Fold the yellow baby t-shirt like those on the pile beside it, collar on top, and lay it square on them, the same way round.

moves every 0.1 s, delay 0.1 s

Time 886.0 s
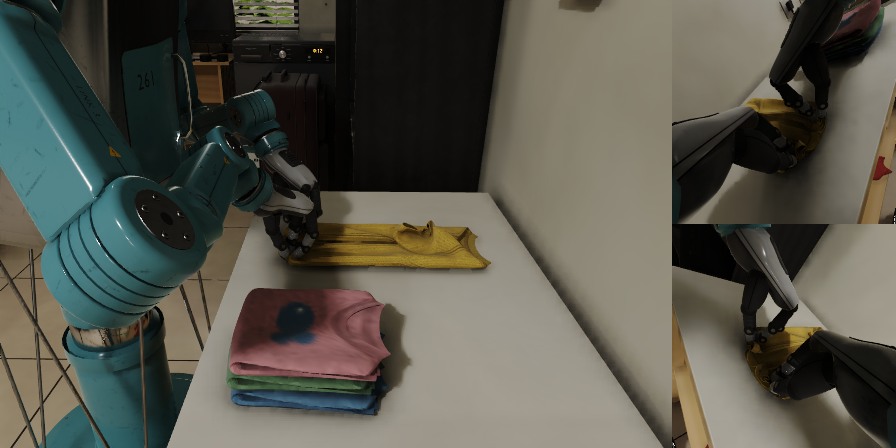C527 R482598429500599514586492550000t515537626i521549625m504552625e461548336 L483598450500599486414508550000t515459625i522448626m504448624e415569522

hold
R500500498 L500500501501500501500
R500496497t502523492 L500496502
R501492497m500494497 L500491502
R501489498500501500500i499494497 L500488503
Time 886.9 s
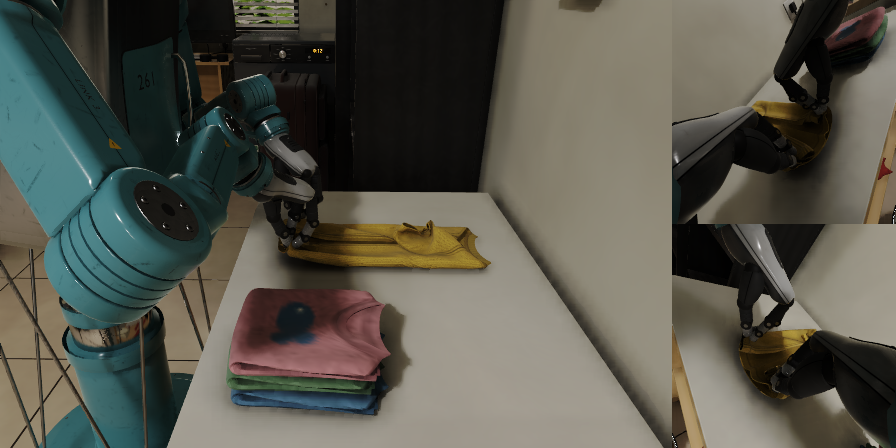C527 R483591427499599513587494549000t513540625i520545624m504551625e463545335 L483591451499599486413506549000t515459625i522448626m504448624e418569521

R504490500 L503490500500499500500
R503492500500501500500 L503491500
R502495500
L501499500
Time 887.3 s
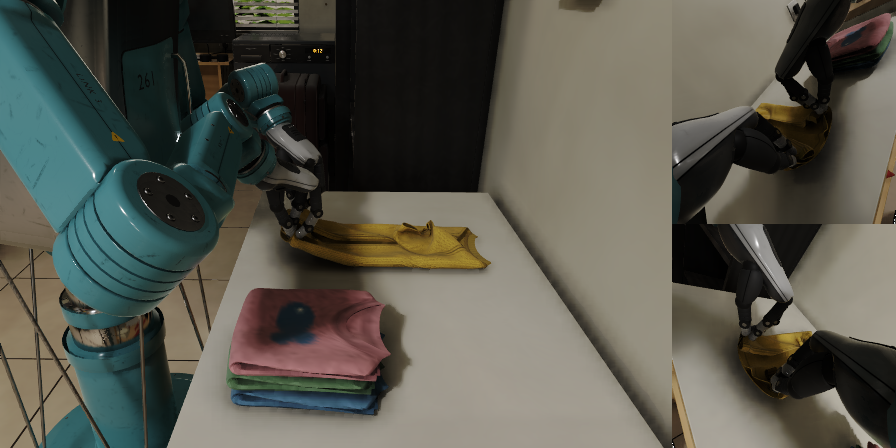C527 R485587427500599514588494548000t513540625i520545624m504551625e464544335 L485587451500599486413506548000t515459625i522448626m504448624e420570520

hold
hold
R502495500 L502495500
R504490499500501500500 L504489500500499500500
R506486499e508491500 L505485500
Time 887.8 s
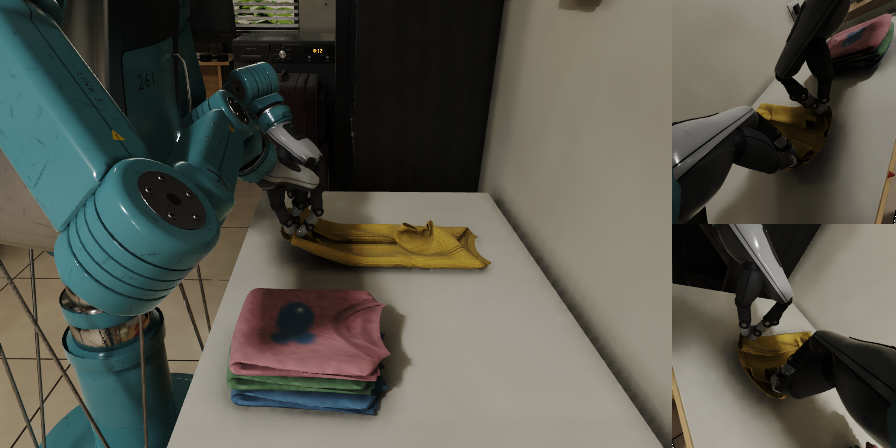C527 R485586427500599514588494548000t513540625i520545624m504551625e465543335 L485586451499599486412506548000t515459625i522448626m504448624e422570520

R507484499500501500500 L507483500500499500500
R509482499500501500500 L509482500500498500500
R510482499500502500500 L511482500
R512482499 L512483500500499501500
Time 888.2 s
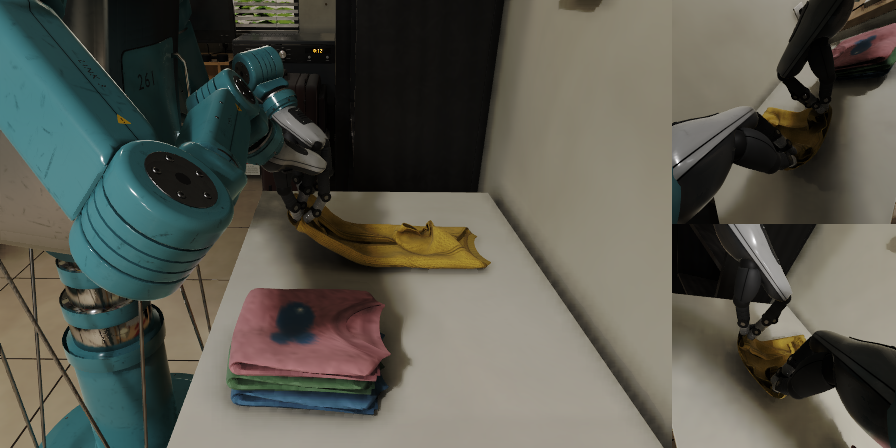C527 R489579426500599514589494546000t513540625i520545624m504551625e469539335 L489578451500599486411506546000t515459625i522448626m504448624e429570516

R514483499500501501500 L513483500500498501500
R515484499500502502500 L515484500500498501500
R516485499500502502500 L517485500500498502500
R518487499500501502500 L518487500
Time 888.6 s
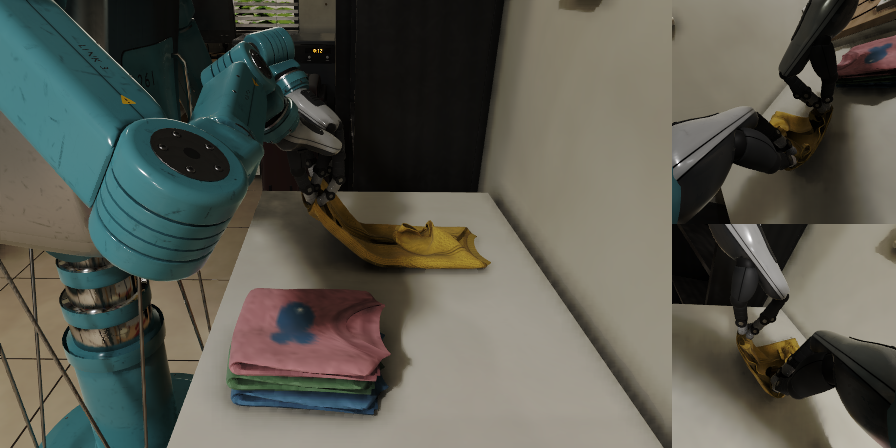C527 R494571426499599514590495544000t513540625i520545624m504551625e472534335 L494571451499599486410505544000t515459625i522448626m504448624e439570512

R519488499500501502500 L519488500501499502500
R518490500500502502500e508488501 L518490500501498502500
R517491500 L517491500
R516493499500501501500 L516493500500499501500
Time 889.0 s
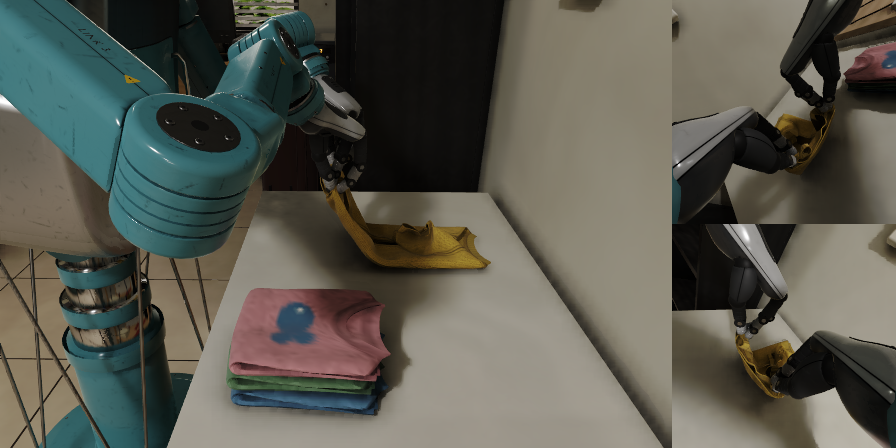C527 R502567426496599514591498542000t513540625i520545624m504551625e476530336 L502566451496599487409502542000t515459625i522448626m504448624e448567508

R513495499 L513495500500499501500e516494501
R508497500 L508497500e510495504
hold
hold
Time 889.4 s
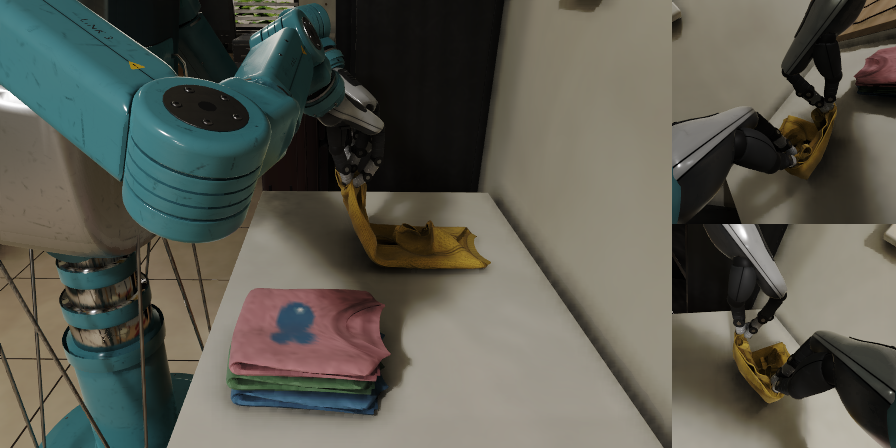C527 R507565426495599514591499541000t513540625i520545624m504551625e477528336 L507564451495599487409501541000t515459625i522448626m504448624e453565509

hold
hold
hold
R506498499500501501500 L506498499500500501500
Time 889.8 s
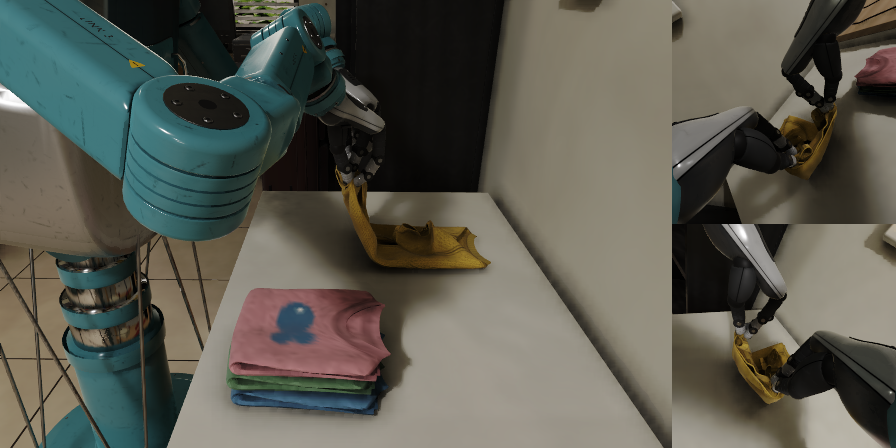C527 R507565426495599514591499541000t513540625i520545624m504551625e477528336 L507564451495599487409501541000t515459625i522448626m504448624e452565509

R512496499500501502500 L512496499500499502500
R517495499500501502500 L516496499e516491501
R518496499500502502500 L518496500499499501500e518488507
R520497500500502502500 L520496500499499502500e517489504
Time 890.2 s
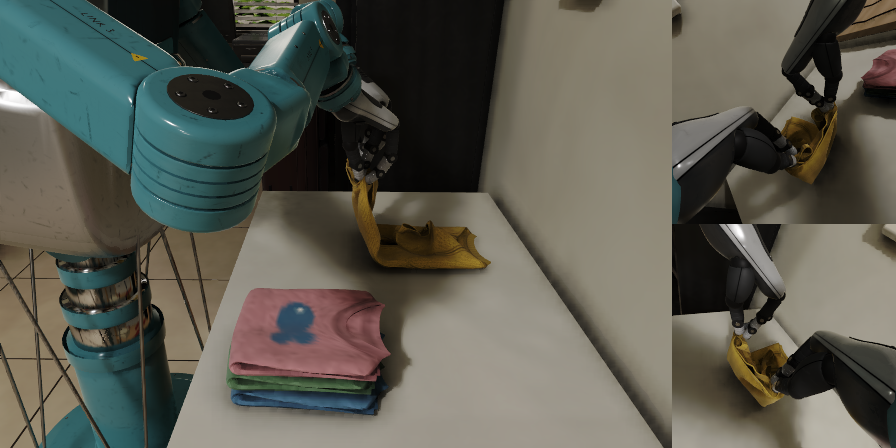C527 R513563425492599514592502539000t513540625i520545624m504551625e478527337 L513563451493599486408499540000t515458625i522448626m504448624e459562509

R522498500500501502500 L522498500500499502500
R524500499500501502500 L524500500500499502500
R525502499500501502500 L526502500500499502500
R527504500500500502500 L527505500499500502500
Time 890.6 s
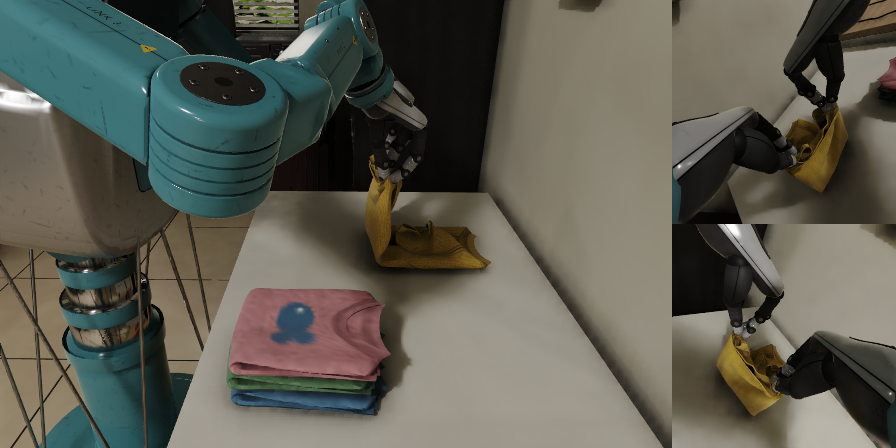C527 R523563425489598514592505538000t513540625i520545624m504551625e481525340 L523563451489598486408495538000t515458625i522448626m504448624e465558507

R527507500500499502500 L527508500500501503500e514488500
R526510500500500503500 L526509500500500503500e515486505
R526512499500500503500 L526511500500500502500e513488502
R525514499500500502500 L525514500500500502500
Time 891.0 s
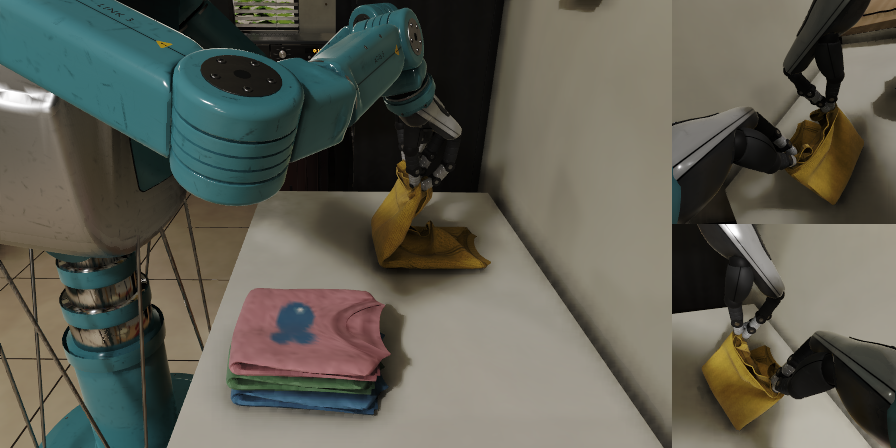C527 R534567425484598514592509538000t513540625i520545624m504551625e483525345 L535567451485598486408491539000t515458625i522448626m504448624e471552507

R524516500500500502500 L524516499500501502500e510490498
R521519500500499502500 L522518500499501502500e510489501
R520520500500499502500 L520520501500500502500e508491499
R518520499500500502500 L518520500500500502500
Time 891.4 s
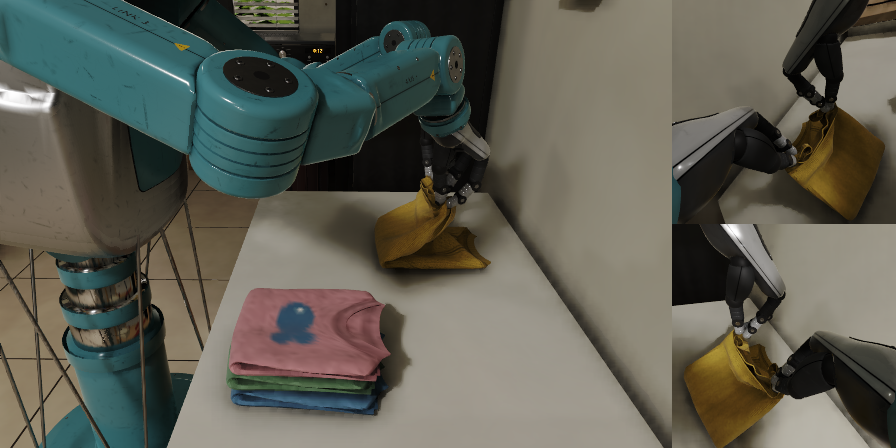C527 R544575424481597513591513539000t513540625i520545624m504551625e485526351 L544575451480597486409487540000t515458625i522448626m504448624e476548506

R517520499500500502500 L516520499500500502500
R515520500500500502500 L514520500
R512519500 L512519500500500501500
R509519499500500501500 L509519501500500501500
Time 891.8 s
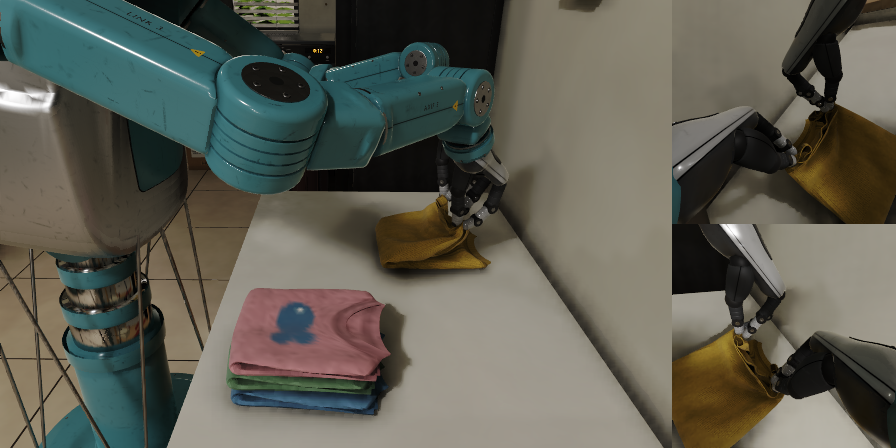C527 R550583424477597513590516540000t513540625i520545624m504551625e486528358 L550583450477596486410485540000t515458625i522448626m504448624e478546502

R507518499 L507518500500500501500
R505516500500500501500 L505516500500500501500
R503514499 L504513500500500501500
R502508500 L502508499
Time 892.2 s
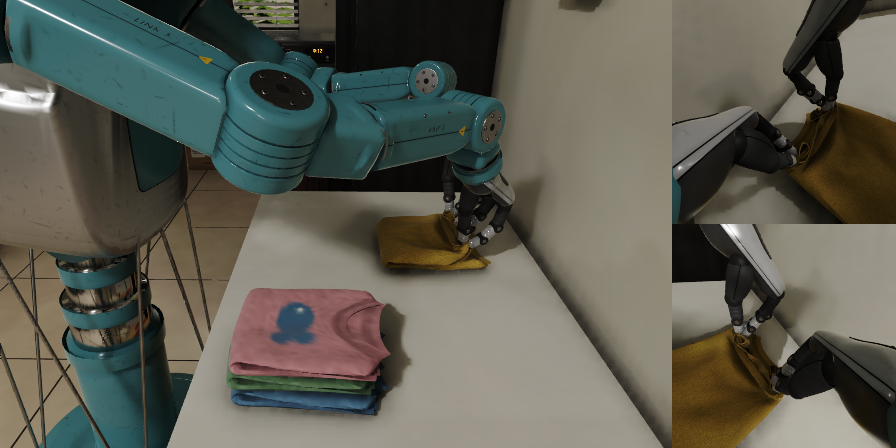C527 R552590424476596513590517540000t513540625i521545624m504551625e486531363 L553590450475596486410483540000t515458625i522448626m504448624e479545499

hold
R500500500
hold
R500500500500500501500
R501501500500500502500 L501502501500500502500
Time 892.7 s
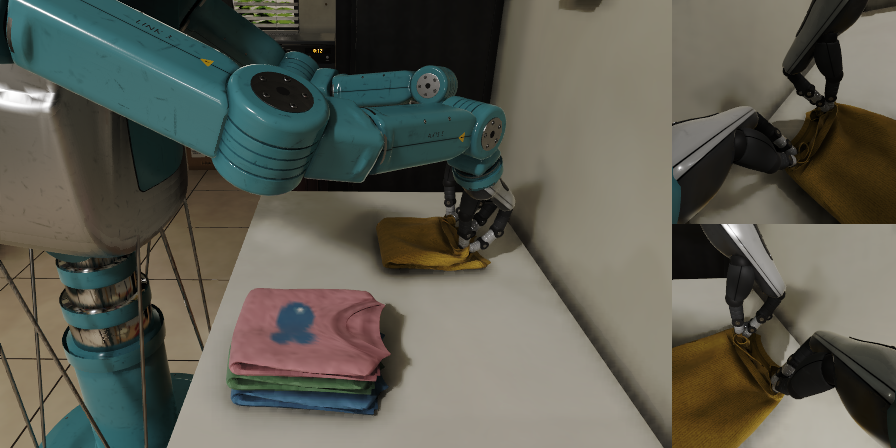C527 R553591424476596513590517540000t513540625i521545624m504551625e486531363 L553591450475596486410483540000t515458625i522448626m504448624e479545499

R503502500500500504500 L502503501500500504500
R504503501500499506500 L503503500500501505500
R504503501500499506500 L504503500500501506500
R503503501500499505500 L503503500500501506500
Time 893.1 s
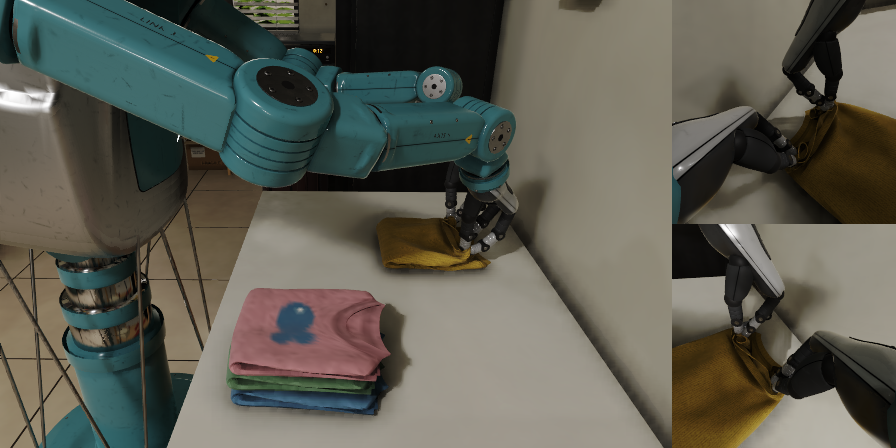C527 R554592424469594513588523540000t513541625i521545624m504551625e487529370 L554592450470594487412477541000t515458625i522448626m504448624e482541496

R502503500500499505500 L502503500500501504500
R501502500 L501502500500500502500
hold
R500500500 L500500500
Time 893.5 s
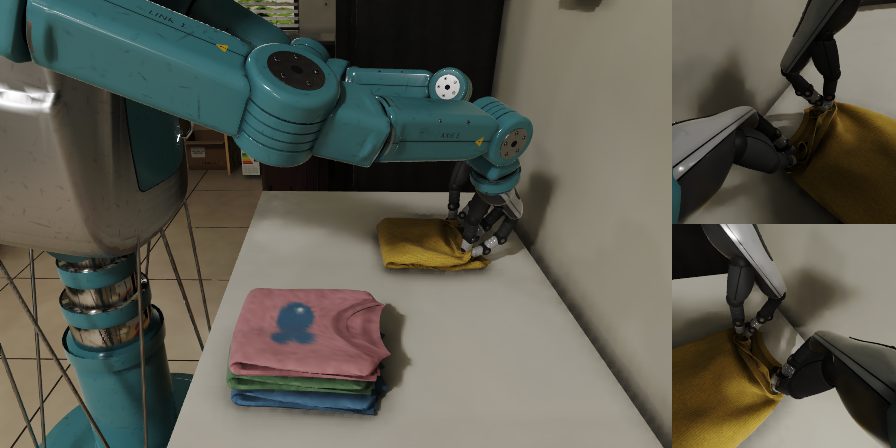C527 R554593424464592513587528542000t513541625i521545624m504551625e488528375 L554593450464592487413473542000t515458625i522448626m504448624e484538494

hold
Ri500495498
Rt504514495i500498499m501498498 L501500500t502488495i498509496m500500499
R501500500501500499500t503501499i500508502m501506500 L501500499t501501499i499498499m500493501
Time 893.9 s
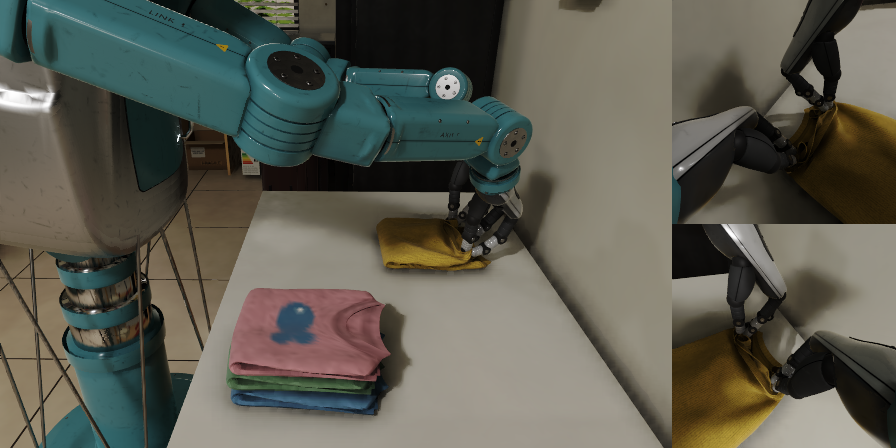C527 R554593424464592513587528541000t513541625i521546624m504552625e488528375 L554593450464593487413473541000t515458625i522448626m504448624e484538493

R501500500501500498500t502490500i500515502m500511500 L501499499500500499500t501511500i499490500m500488502
R501500500500500498500t502487500i501516502m500513500 L501499500500500498500t501514500i499489499m500488501
R501500500500500498500t502488500i501514500m500510500 L501500500500500497500t501514500i499487499
R502500500500500498500i500509499m500505500 L502501500t500507500i500493500
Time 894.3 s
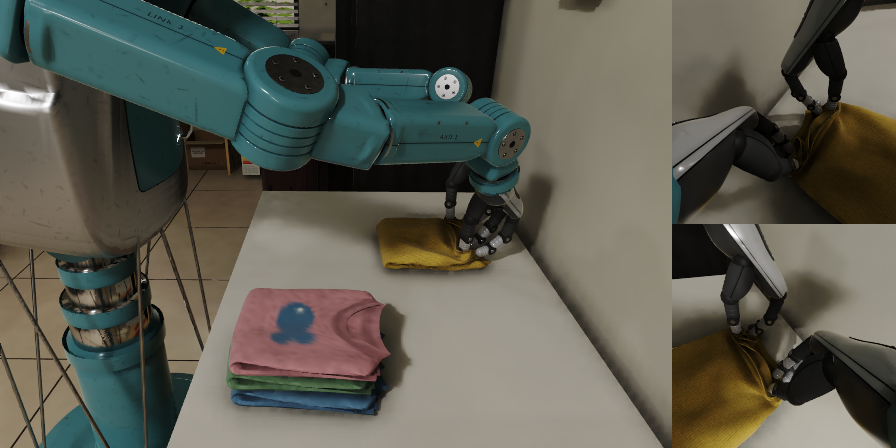C527 R555593424467593514587525542017t515530624i522561626m504564625e488528373 L555593450467593487413475542019t515470624i521437625m504435625e483539494

R503500500500501497500t500498500m500501500 L503500500500500497500t500502500i500497500
R503500500500501495500 L503499500500499495500
R505500499500501494500 L504500501500499494500i500501500
R507500500500501493500 L507500501500499493500
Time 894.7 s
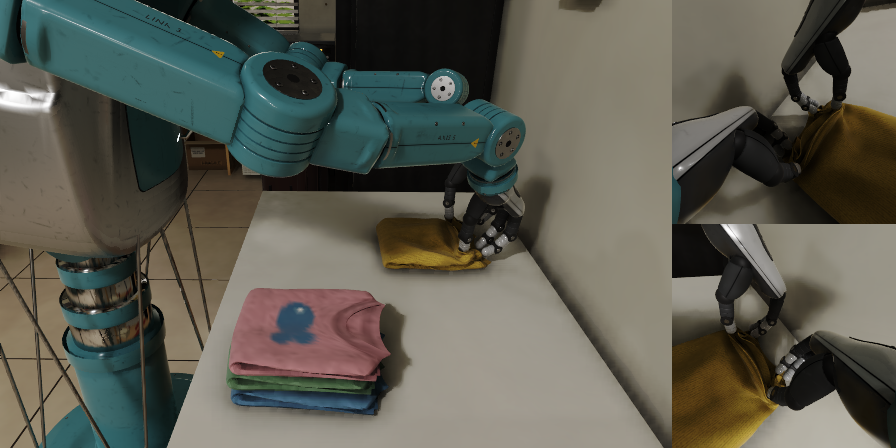C527 R557593424473595514589519541022t515528624i521565625m504565625e487530370 L556593450473595487411481541023t515472624i521434625m504434625e482541495

R508500499500501492500e500500492 L509500501500499492500
R509500499500501492500 L509500501500499492500
R510499498500501492500 L510499501500499492500
R509499498500501492500 L510499502500499492500
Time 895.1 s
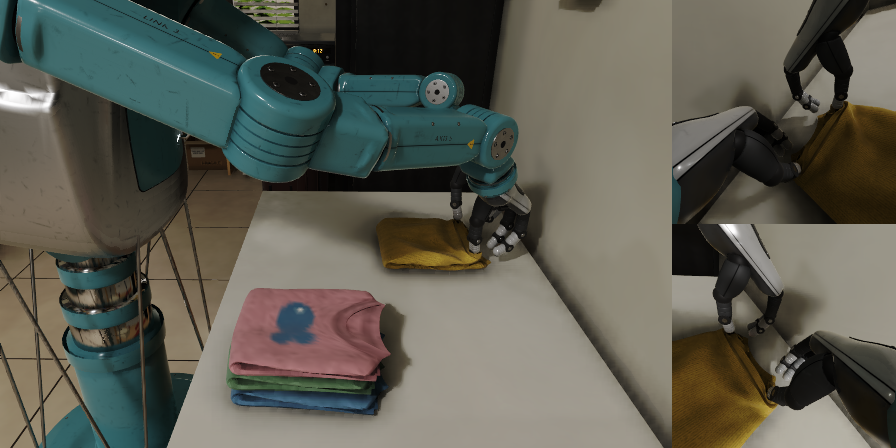C527 R561593424485598514592509539022t515528624i521565625m504565625e487530368 L561593450485598486409491539023t515472624i521434625m504434625e481543496

R508498497500502492500 L508498503500499492500
R506497497500501492500 L505497503500499492500
R503492496500501493500 L503493504500499493500
R502488495500501495500 L502488505500499495500
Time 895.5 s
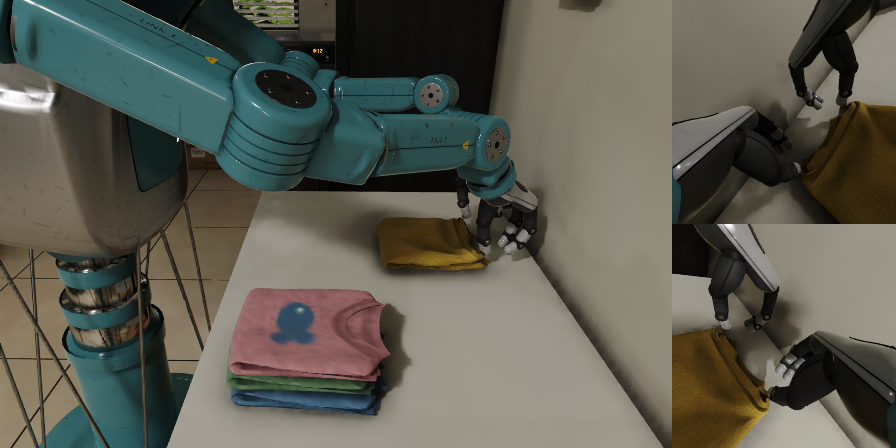C527 R564591422496599514593498537022t515528624i521565625m504565625e486531364 L564591452496599486408502538023t515472624i521434625m504434625e479545499

R500485495501500497500 L500485506500499497500
R498484494500500498500 L498485506500500498500
R495485494 L495485506
R492486495 L492486505
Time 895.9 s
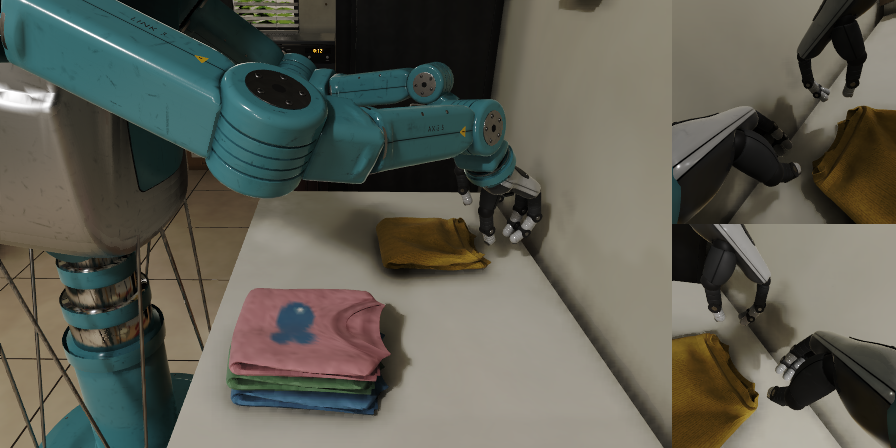C527 R563584420500599514593495537022t515528624i521565625m504565625e485529358 L563584454500599486407505538023t515472624i521434625m504434625e477546503

R490487495 L490487504
R490488496 L490488503
R493493498 L493493502
R497497499 L497498502
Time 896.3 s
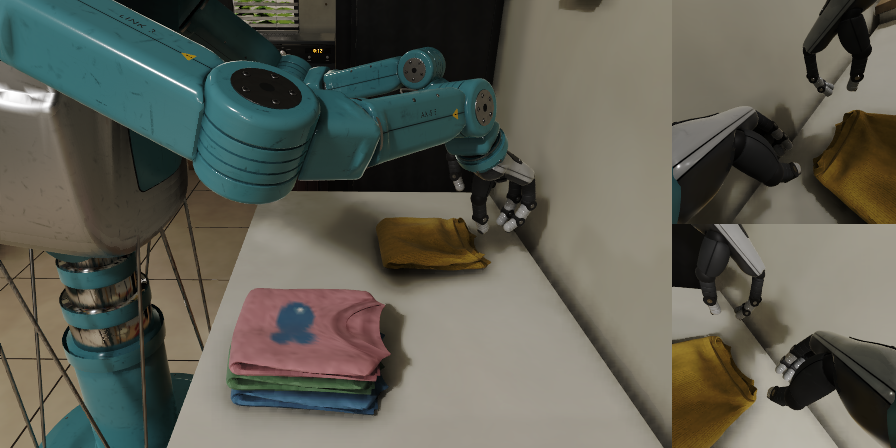C527 R559580418500599514593495537022t515528624i521565625m504565625e484528352 L559580456500599486407505538023t515472624i521434625m504434625e476548507

hold
hold
R498501502500496499500t500498500i500502500m500501500 L498499503500499500500t500501500i500499500
R496501505500492499500t500493500i500507500m500507500 L495499506501499500500
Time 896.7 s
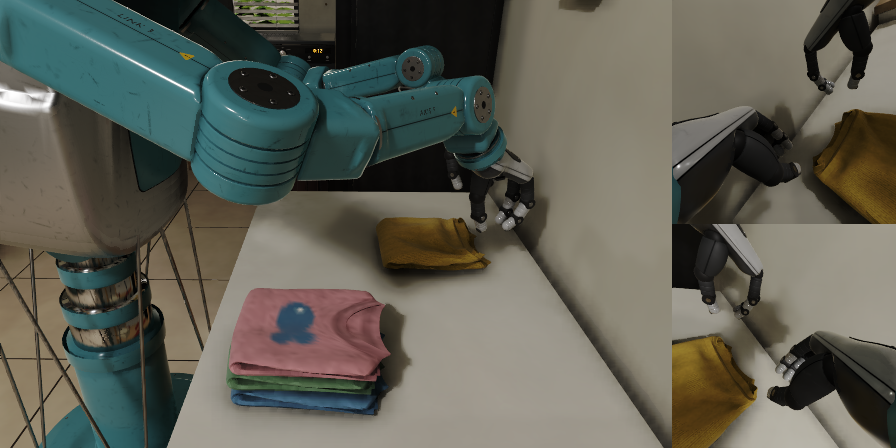C527 R559580418500599514592495539022t515528624i521565625m504565625e484528352 L559579457500599486407505537023t515472624i521434625m504434625e475548507

R494502506499490499500t500487500i500513500m500513500 L493500509502499500500
R494502507499489499500t500483500i500516500m500515500e502496500 L492500511502499500500
R492502507499487499500t500482500i500518500m500517500 L491500512501499500500
R492501507499486499500t500481500i500518500m500518500 L491499513501498500500
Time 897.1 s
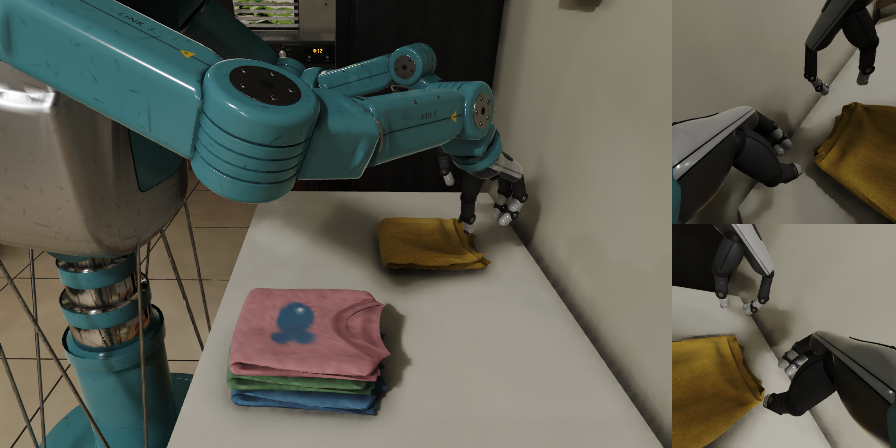C527 R556580421499599512584494554055t515512625i521582625m504581625e485527352 L556579461500599488407504536024t515473624i521434625m504434625e473550511

R491502509498484499500t500481500i500518500m500519500 L490499514502498500500
R491502510498484499500t500482498i500517499m500519500 L489500514502498500500
R491502510498483499500t500488498 L489500515502498501500
R490502510498483499500 L488500516502498501500
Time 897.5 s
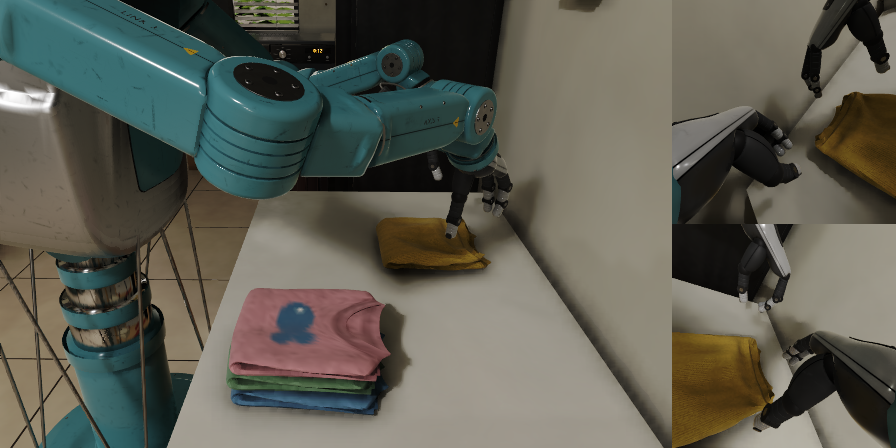C527 R552581425498600509568494573096t515491624i521604625m504604626e485527354 L551579468500600491406503533024t515473624i521434625m504434625e469552516

R490502509498483499500i500501500 L488499516502499500500e491500516
R490502510499482499500i500501500 L488499516502499500500
R490502510499482499500 L488499515502498500500
R490503510498482499500 L488500515502498501500
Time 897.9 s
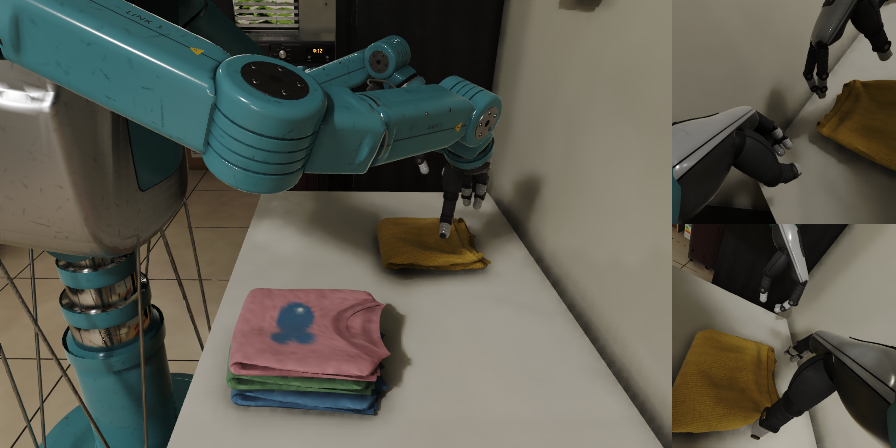C527 R548582429498600506547495588096t515488623i521606624m504606625e486528357 L546579474501600494405503531024t515473624i521434625m504434625e464552523

R490502510498483499500 L489499515502498501500
R490502509498484499500 L490499515502498500500
R491502509498485499500 L490500514502498500500
R492502508498485499500 L490500514502499501500
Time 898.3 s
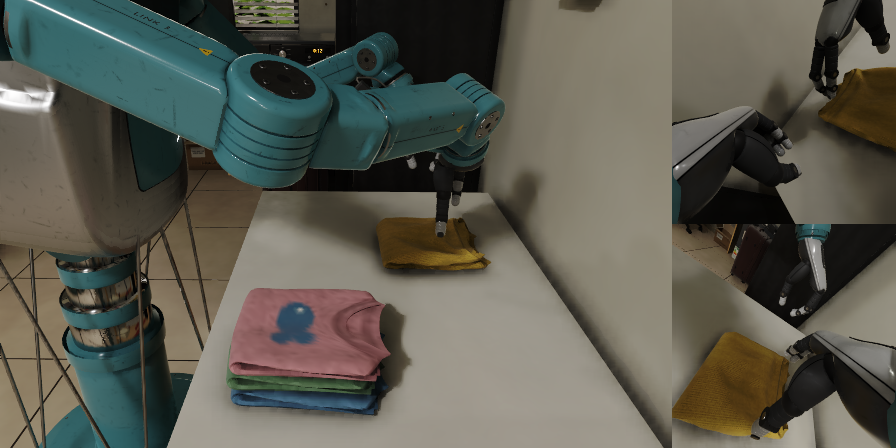C527 R544583433499600503524497597096t515488623i521606624m504606625e487528363 L541578481501600497404502528024t515473624i521434625m504434625e460553528

R492502508499486499500 L491500512502499501500
R493502507499488499500 L492499511
R494502505499490499500 L493499509501499500500
R495500505499491499500 L494500508501499500500
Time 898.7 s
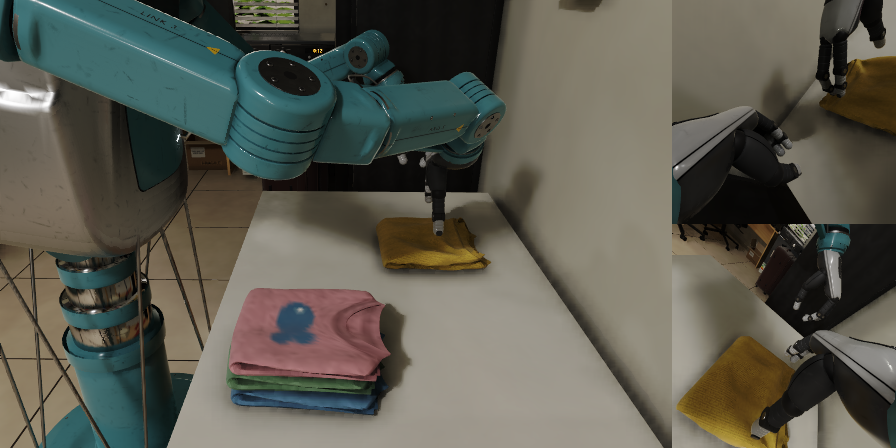C527 R541584436500600501505499600096t515488623i521606624m504606625e488528367 L538578486500600499404500527024t515473624i521434625m504434625e457553532

R497500503 L496500505501499500500
R499500501500498500500
hold
hold
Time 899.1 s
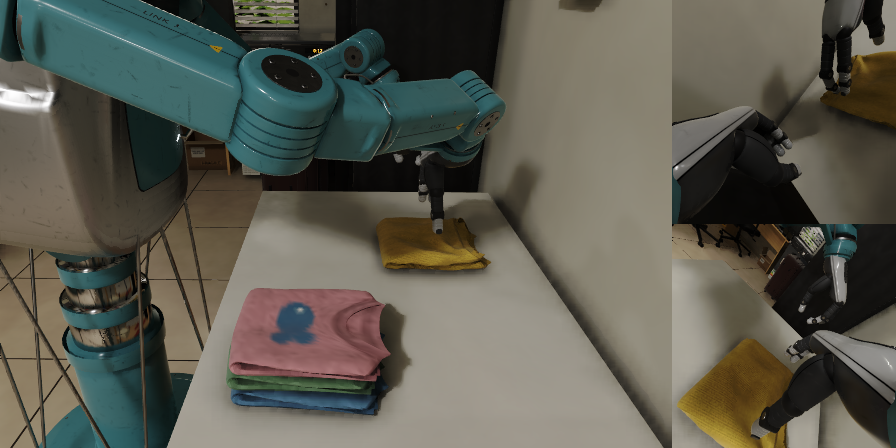C527 R540584437500600501500499600096t515488623i521606624m504606625e488528369 L537578487500600500403500526024t515473624i521434625m504434625e456553533

hold
Rt500498499i500503499m500501499
Rt500491496i500511495m500507497
Rt498484491i500516490m500514491
Rt501480487i500519486m500521486
Rt501484487m500515489
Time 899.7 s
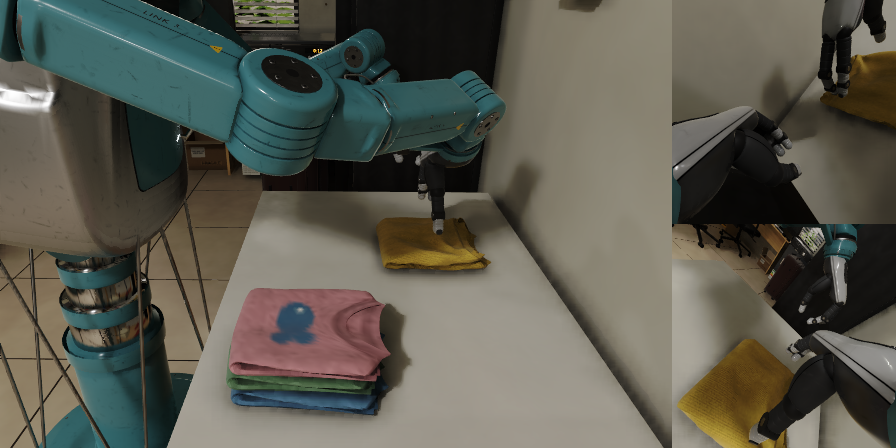C527 R540584437500600501500499600096t514477618i521617618m504615620e488528369 L537578487500600500403500526024t515473624i521434625m504434625e456553533

Rt500491492i500510491m500510492
Rt500496495m500505495
hold
hold
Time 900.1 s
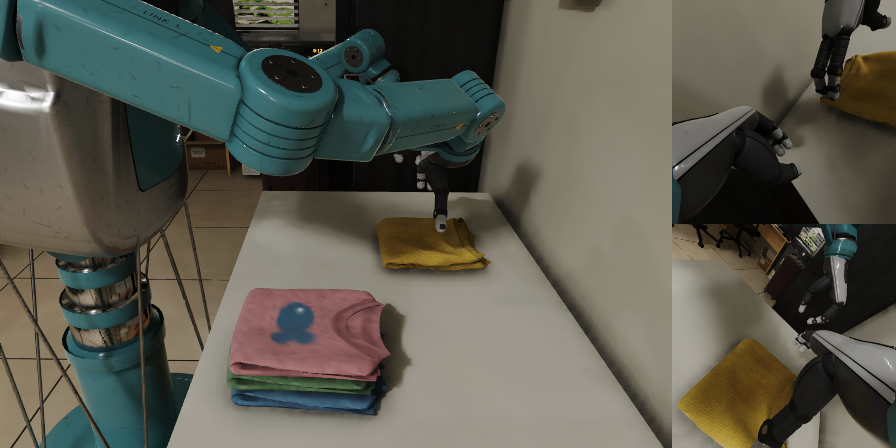C527 R540584437500600501500499600096t515464607i522630608m504629609e488528369 L537578487500600500403500526024t515473624i521434625m504434625e456553533

R500503500
R500507499
R499511499499500500500
R499513500
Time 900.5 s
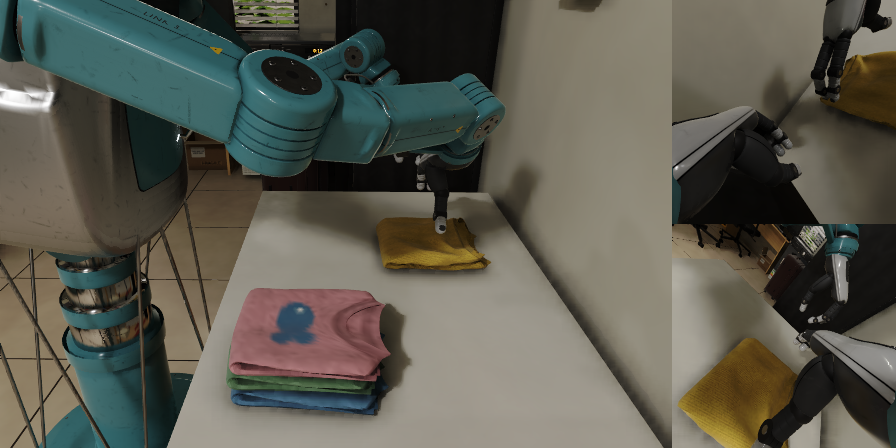C527 R540586437500600501500499600096t515464606i521630607m504630608e487529369 L537578487500600500403500526024t515473624i521434625m504434625e456553533

R500514500
R500515499
R500515499
R499515500
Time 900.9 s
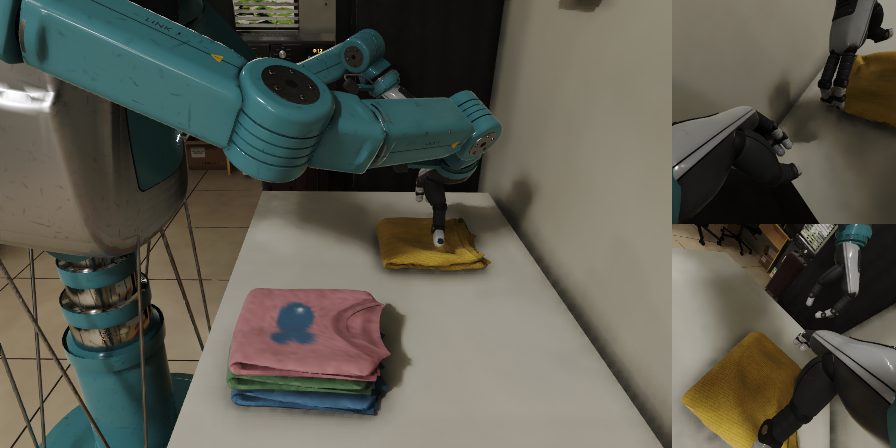C527 R540592436500600500500500600096t515464606i521630607m504630608e486532372 L537578487500600500403500526024t515473624i521434625m504434625e456553533

R499515500
R500514499
R500511499
R499509500
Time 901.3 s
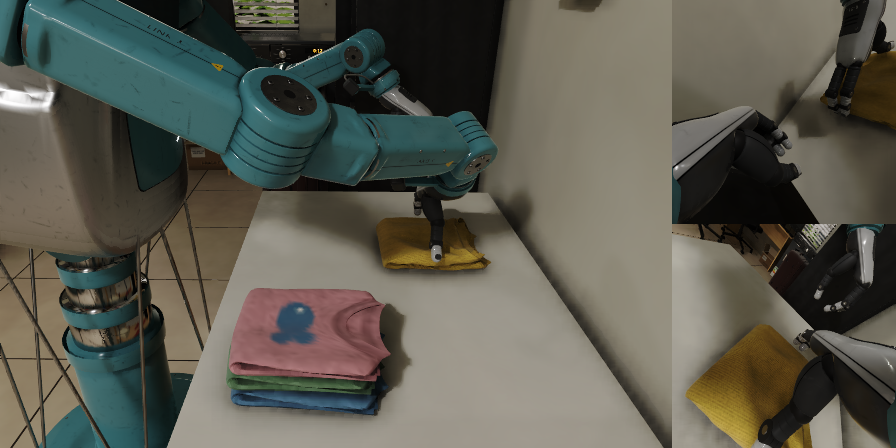C527 R539598436500600500500500600096t515464606i521630607m504630608e485534374 L537578487500600500403500526024t515473624i521434625m504434625e456553533

R500506500
hold
R500500500
hold
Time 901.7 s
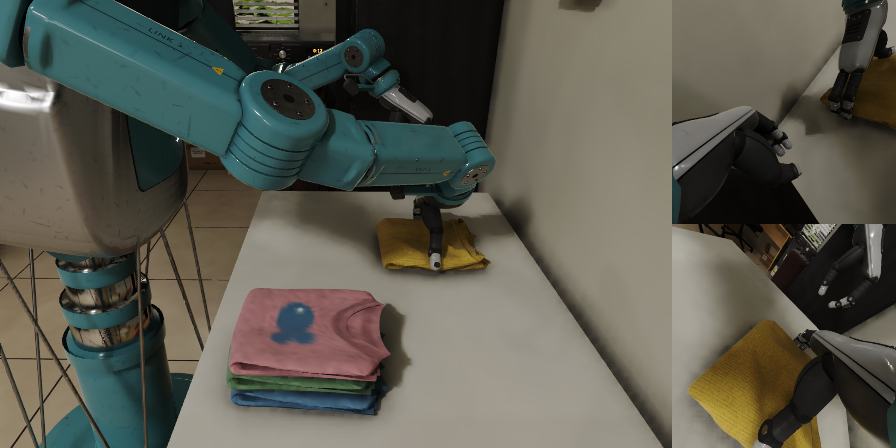C527 R539600436500600500500500600096t515464606i521630607m504630608e485534375 L537578487500600500403500526024t515473624i521434625m504434625e456553533

Ri500498501
Rt500506505i500492506m500494505
Rt500512510i500488510m500489510
Rt500507507i500498501m501500500
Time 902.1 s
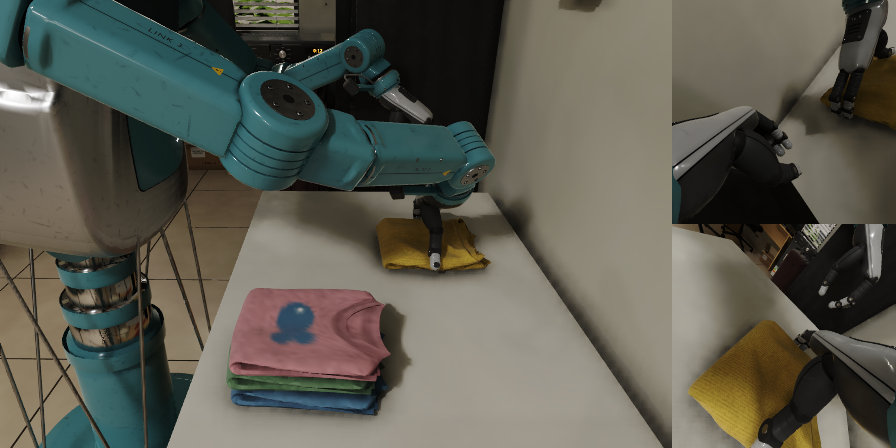C527 R539600436500600500500500600096t515468610i521624612m504625612e485534375 L537578487500600500403500526024t515473624i521434625m504434625e456553533

Rt500506504i500496502m500499500
Rt500510505i499493503m500497500
Rm500494503
Rt500508504
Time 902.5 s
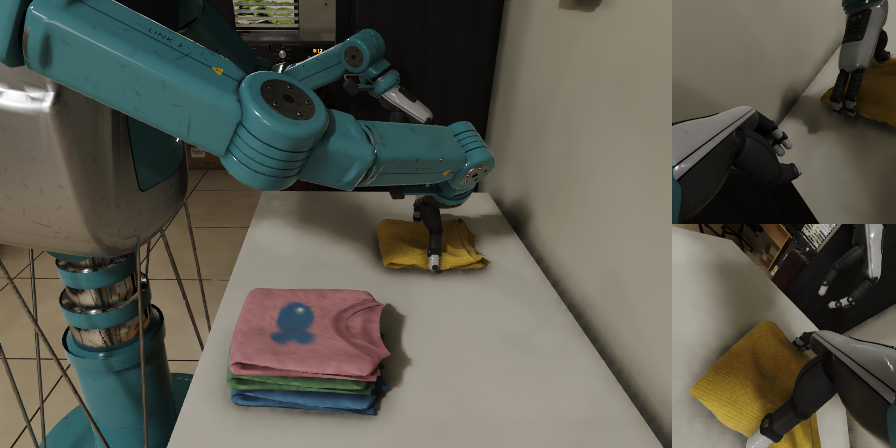C527 R539600436500600500500500600096t515479617i521617616m504622614e485534375 L537578487500600500403500526024t515473624i521434625m504434625e456553533

Rt500505502i500496501m500497501
Rt500504501i500497501m500498501
Rt500504502i500497502m500497502
Rt500504501i500497502m500497502
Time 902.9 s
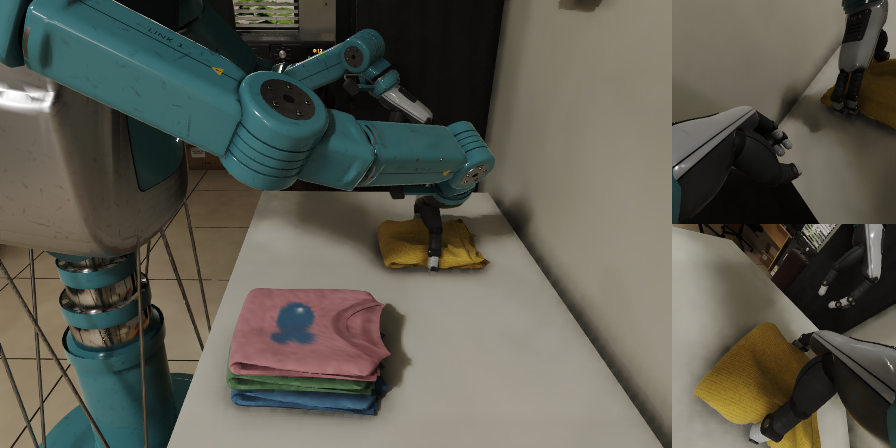C527 R539600436500600500500500600096t515485620i521613618m504618616e485534375 L537578487500600500403500526024t515473624i521434625m504434625e456553533

Rt500504502i500496503m500496503
Rt500503501
Rt500499500i500499501
Rt500496499i500502500m500500502
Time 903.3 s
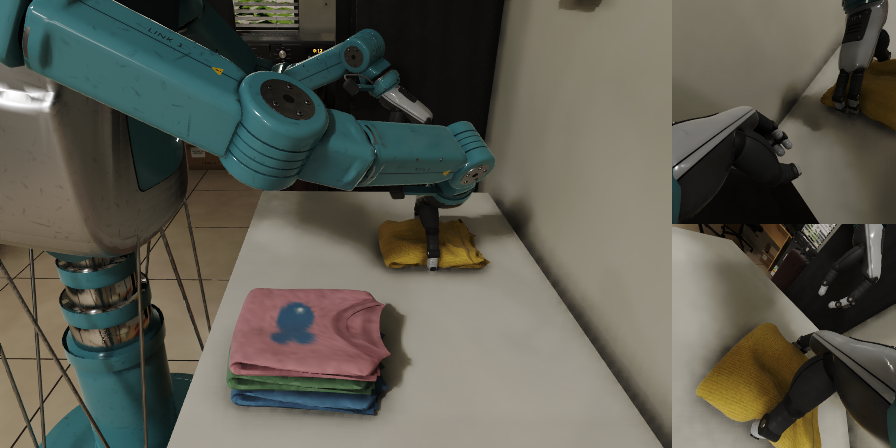C527 R539600436500600500500500600096t515487621i521609621m504615618e485534375 L537578487500600500403500526024t515473624i521434625m504434625e456553533

Rt500497499i500501500m500499502
R500500500499501501500
R500499500499504501500t500499500e502497494
R499498500500507500500t500498499m500499501
R498499498501510500500i501501500
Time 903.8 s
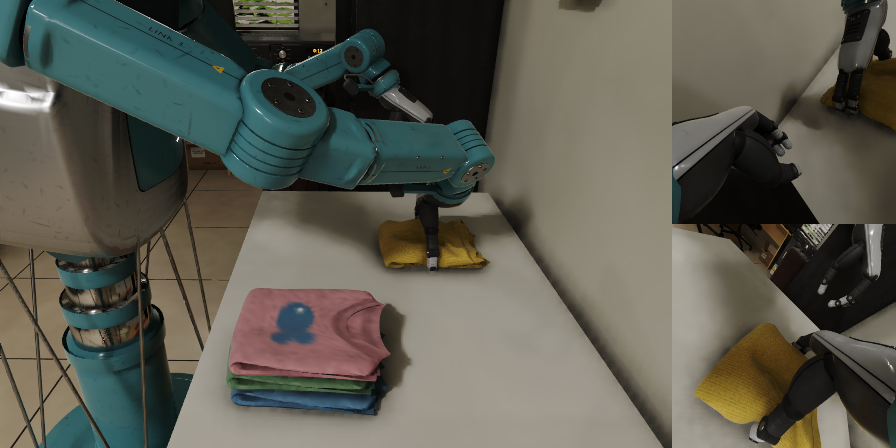C527 R539600436500600499504501600096t515484620i521611620m504614620e486534372 L537578487500600500403500526024t515473624i521434625m504434625e456553533

R497499498501512500500t500498499
R497500498500513500500
R497501498500513500500t500498500
R497500498500514500500
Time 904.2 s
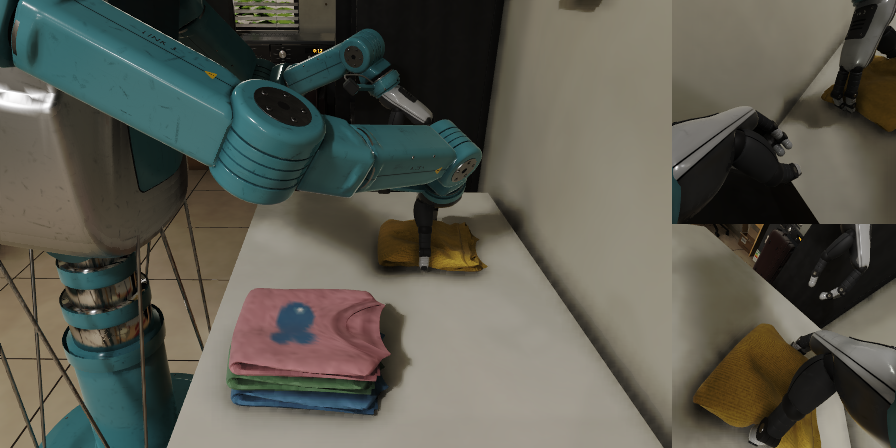C527 R538600435500600500522501598096t515482619i521612620m504614621e484535364 L537578487500600500403500526024t515473624i521434625m504434625e456553533

R496500498500515500500
R496500498500516500500
R496500498500516500500
R497500498500516500500
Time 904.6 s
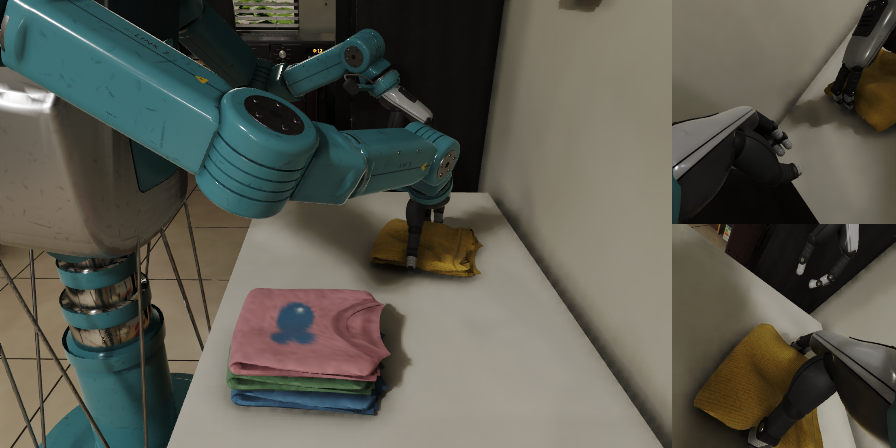C527 R537600434500600499543501590096t515481619i522612620m504614621e483536359 L537578487500600500403500526024t515473624i521434625m504434625e456553533

R496500498500516501500
R496500498500515500500e497501494
R497500498500514500500
R498500498500513500500
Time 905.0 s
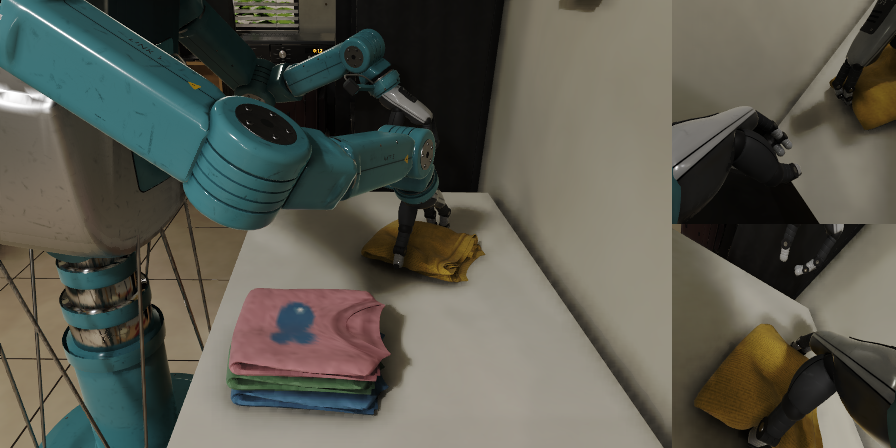C527 R535600434500600499563501578096t515481619i522612620m504614621e481536356 L537578487500600500403500526024t515473624i521434625m504434625e456553533

R498500498500512500500
R498500499500511500500
R498501499500509500500
hold
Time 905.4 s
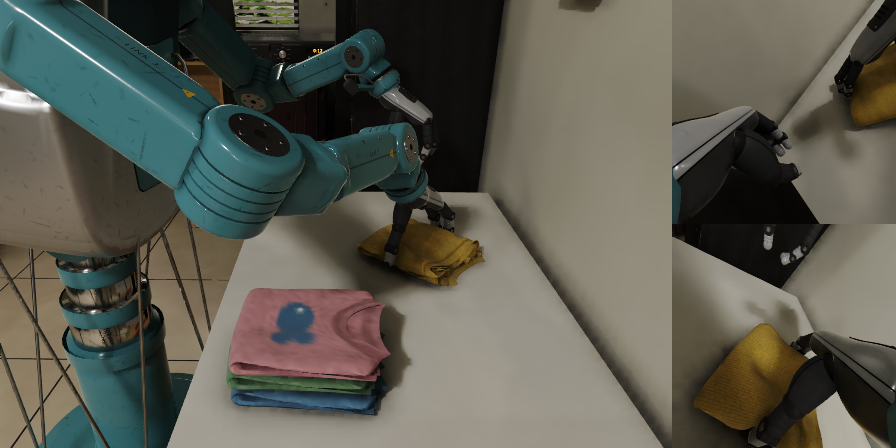C527 R534600433499600500575501566096t515481619i522612620m504614621e479539355 L537578487500600500403500526024t515473624i521434625m504434625e456553533

R499500500
R499500500500500500500
hold
R500500500500501500500
